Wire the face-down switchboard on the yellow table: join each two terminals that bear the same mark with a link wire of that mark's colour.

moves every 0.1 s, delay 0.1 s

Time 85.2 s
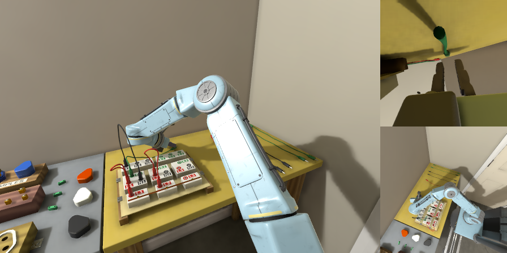C524 R480602424556558560427500568020e515533363

R501511502
R500506500
hold
hold
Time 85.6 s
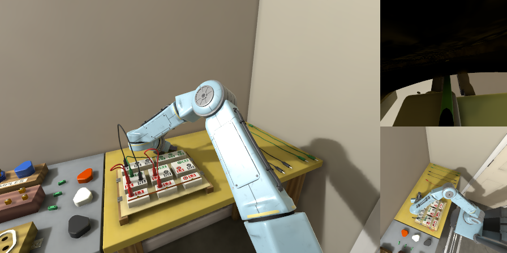C524 R480605424556557560427500568020e515535364

R500501500500500500480
hold
hold
hold
hold
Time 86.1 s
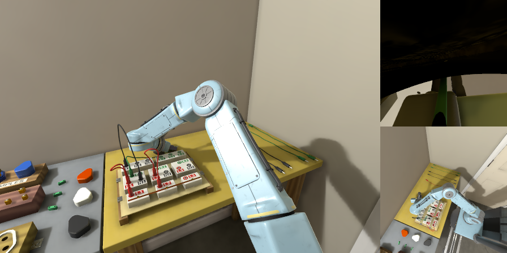C524 R480605424556557560427500568010e515535364

hold
hold
hold
R500492498496504503500
R499484497493509507500
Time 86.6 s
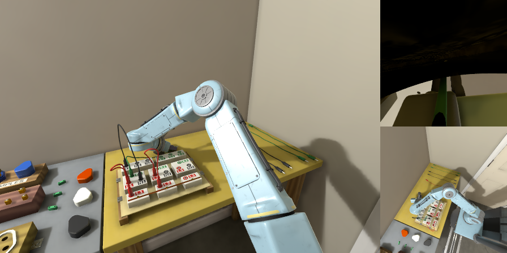C524 R480604424556559558428500570010e515534364

R499482498493511509500
R499485498492512510500
R500486497492513511500
R499485497492514512500
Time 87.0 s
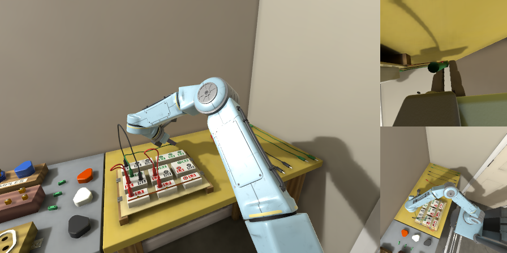C524 R479597423555573539442500582010e517533363

R499486498493513512500e508502503
R499486497494513512500
R499487496494513513500
R497487496495513513500
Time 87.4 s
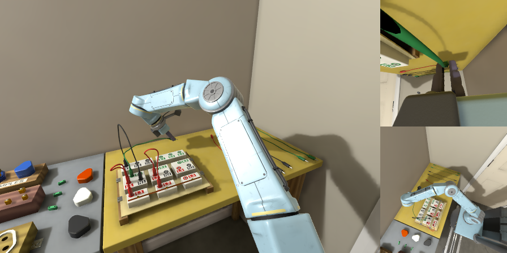C524 R479590421546586520460500592010e520533364

R497487495496513513500
R497487494496513513500
R496489492497513514500
R495492490498513514500
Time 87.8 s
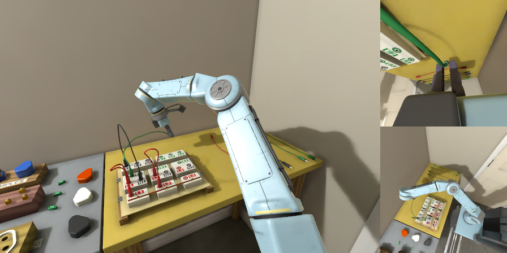C524 R477585419530595507479500598010e525532364

R495495488498513514500e523501503
R494499487498513513500e526504504
R494501486499513514500
R494500485501513514500
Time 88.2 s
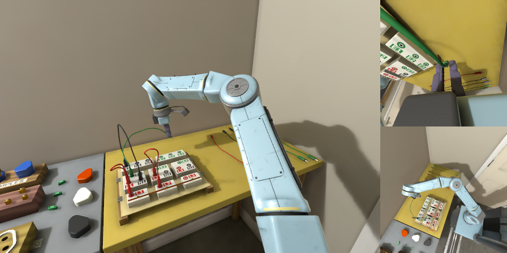C524 R475584413510599500499500600010e536533366

R495500486501513514500
R495501486501513514500
R495501486502513514500
R495500485503513514500
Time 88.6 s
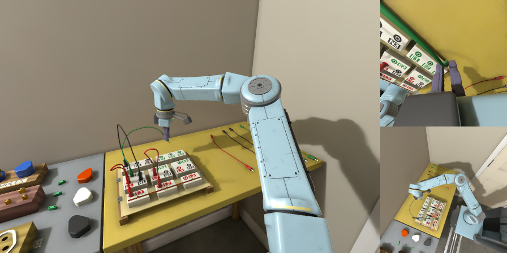C524 R473584406489599502518500598010e550534366

R495500485504513513500e530506498
R495501486505513513500
R495501486505513513500
R495500486505513513500
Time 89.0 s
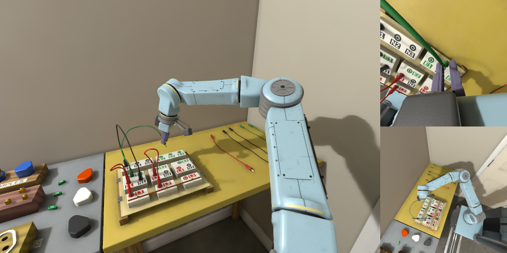C524 R471584400471595512537499593010e562536365

R495501486506513513500
R495501486507513512500
R495501486507513511500e514498492
R495500486507512511500
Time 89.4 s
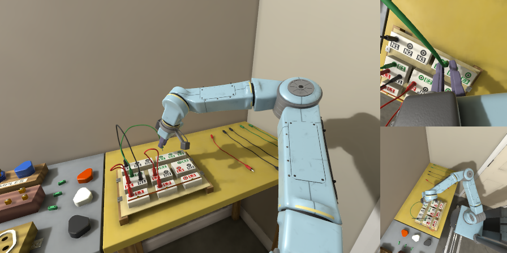C524 R469585393458586528555499584010e570535362

R498500492504508507500
hold
hold
R500500500500500500500
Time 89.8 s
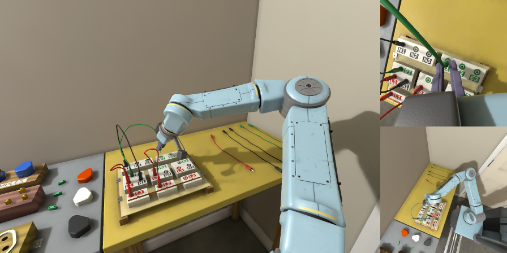C524 R468585391455582534560500580010e571534360

hold
R500501500
R499506501
R499512502
R500514501
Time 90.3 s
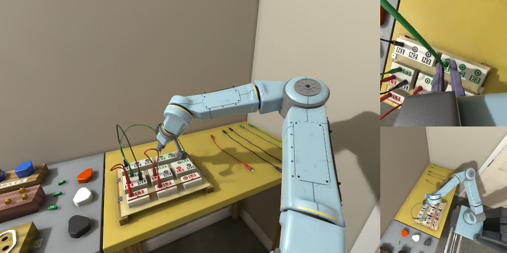C524 R468587392454582534560500580010e571535361

R500513500
R500512500
R500512501
R500512501
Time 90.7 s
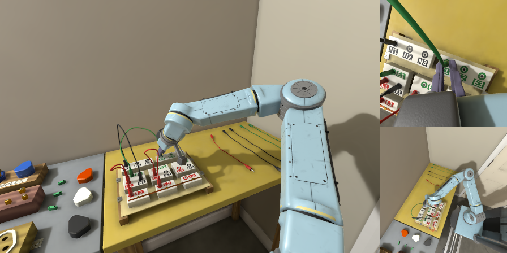C524 R468591392454582535560500580010e571537362

R500513501
R500512501
R500509501499501499500
R500505501
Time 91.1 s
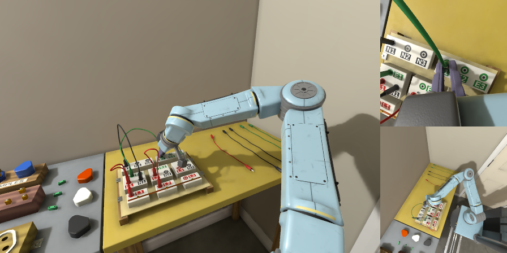C524 R468593392453581536560500580010e571537363

R500500501
R500499501
hold
hold
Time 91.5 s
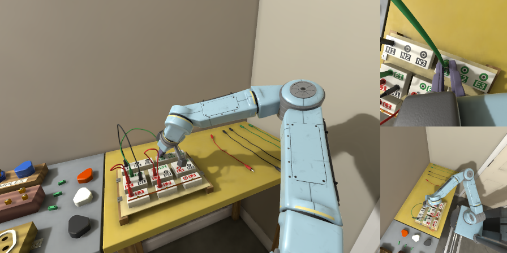C524 R468593392454582535561500580010e571536362

R500500499
R499502499500500500511e500503502
Re500503503
hold
hold
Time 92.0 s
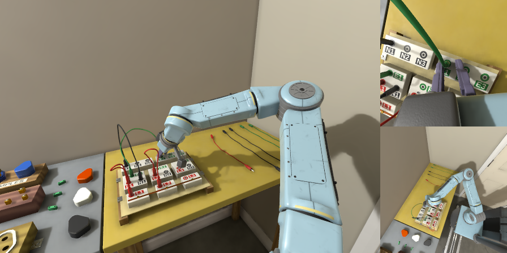C524 R468593392454582535561500579021e571537363

R501498498500500499500
R508488491497501496500
R517477484494503493505
R529478484491505490500e508479479
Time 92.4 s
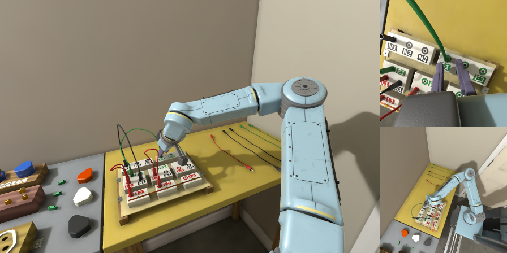C524 R472588388460586532562500578021e572532359

R537486488489505488500e510484480
R543492492487506487500e511486481
R544497493487506487500e510489483
R545501495487506487500e510491485
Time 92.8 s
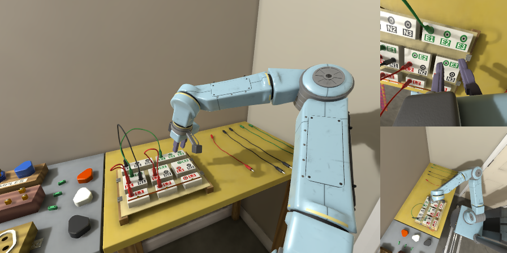C524 R489584384480596519569500572026e577526351

R546501496486506487500e508492486
R546502496486506487500e506492487
R546502496486506488500e505492488
R547502496485506488500e504493489
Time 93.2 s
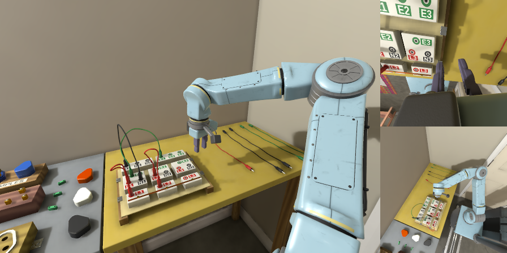C524 R509584383500600501575500566026e580522345

R546502497485506488500e502494491
R546502496485506489500
R546502496485506489500
R546502497484506490500
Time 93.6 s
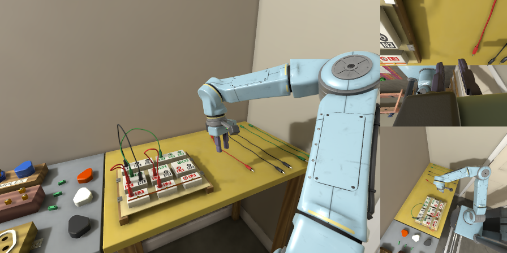C524 R529585382516596478581500558026e581519341

R544502497484506490500e499498499
R545502496485506490500e499500501
R546502496484506490500e497500502
R545504496484506491500e496502505
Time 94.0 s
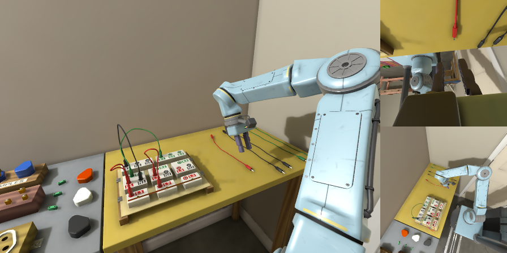C524 R549586381526585455586500550026e581519341

R544507497484506491500e496505509
R543512497483505492500e498509513
R540518497483505492500e499514518
R534524498484505493500
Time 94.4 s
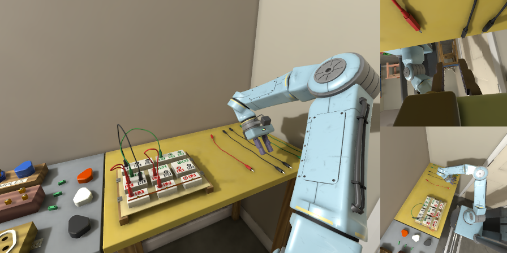C524 R568591380531567433591500542026e580523346

R525526499486505494500
R514517499492503496500
hold
hold
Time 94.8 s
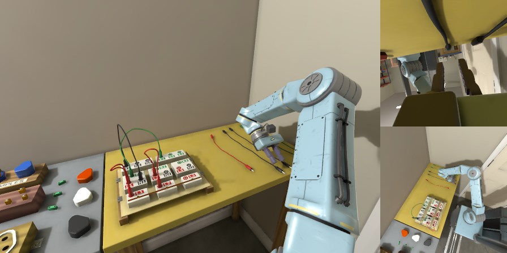C524 R575597380531556423593500537026e579528352

hold
R504510498499499500494
R508519496
R507519497
